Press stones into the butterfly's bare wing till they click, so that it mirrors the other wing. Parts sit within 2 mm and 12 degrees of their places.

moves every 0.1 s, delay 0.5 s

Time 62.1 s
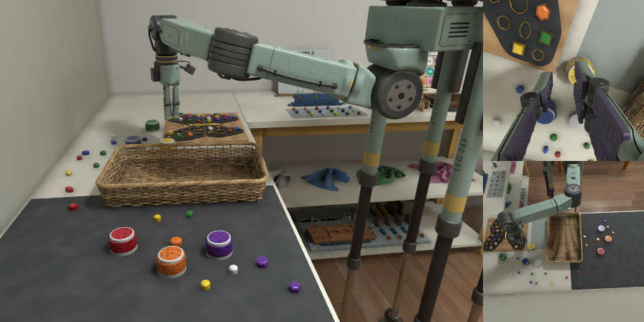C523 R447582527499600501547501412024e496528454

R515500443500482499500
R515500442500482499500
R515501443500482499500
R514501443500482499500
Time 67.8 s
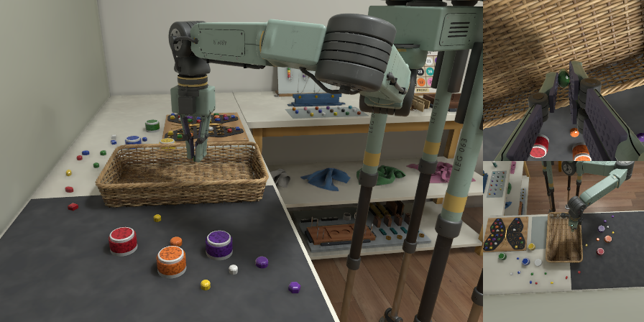C523 R475581455500600499595500469012e537519389

R505500558501518500500
R505500558501518500500
R505500558501518500500
R505500559500518500500
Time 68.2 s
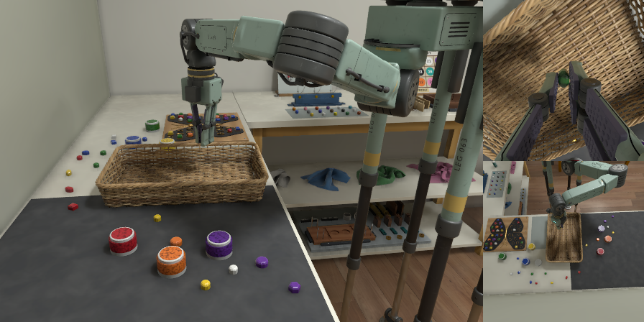C523 R477581479500600499584500446012e523518401

R505500558500517500500
R505500559501518500500
R504501558501518500500
R505504558501518500500
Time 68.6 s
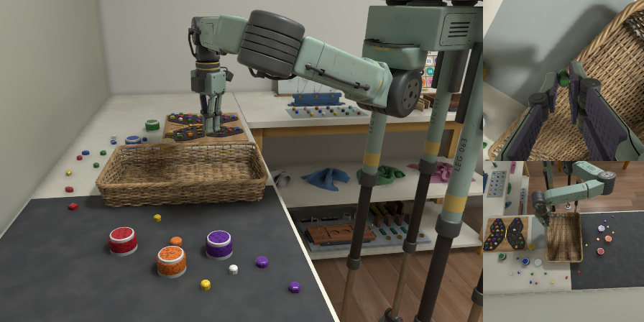C523 R479581500500600500570500429012e513519413

R504508555501517501500
R504520549501517501500
R503532540501517501500
R501535523501515500500
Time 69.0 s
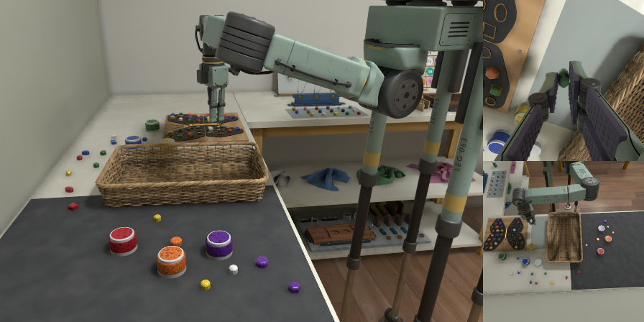C523 R482581527501600499547499412012e500521439

R500529509501511500500
R500517501501506500500
hold
hold
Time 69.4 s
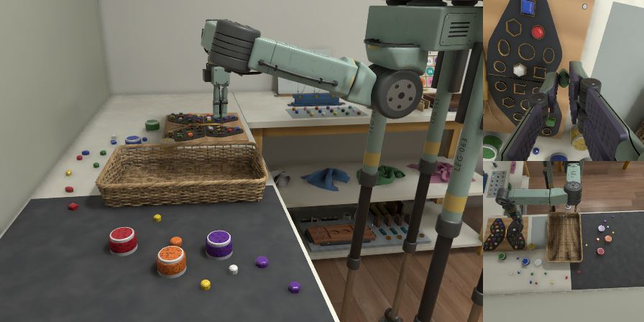C523 R483587546500600499527499404012e497524455

hold
R499505499
R499510499
R499511500
